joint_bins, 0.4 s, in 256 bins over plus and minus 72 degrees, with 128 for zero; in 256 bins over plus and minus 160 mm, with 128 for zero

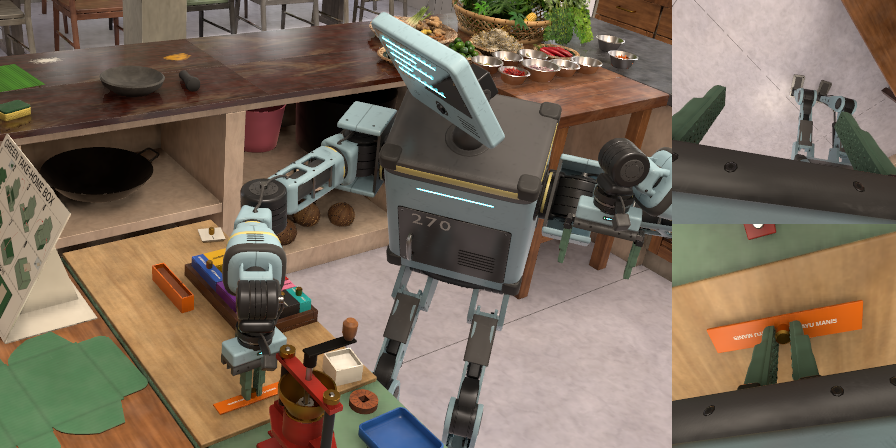R joints 115 23 -88 50 -94 87 -27, 672 -240 835, -1 0 -100, 82 -58 -1, 13. L joints 151 66 -81 123 -58 112 -116, 355 306 1104, 1 0 -100, 0 -100 0, 110. Torso joints 361. Base. Camera 1802 228 1875, -84 -25 -48, -33 94 9

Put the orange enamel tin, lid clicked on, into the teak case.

131 136 129 139 128 131 139 1 128 128 128 128 128 128 128 255 128 128 128 128
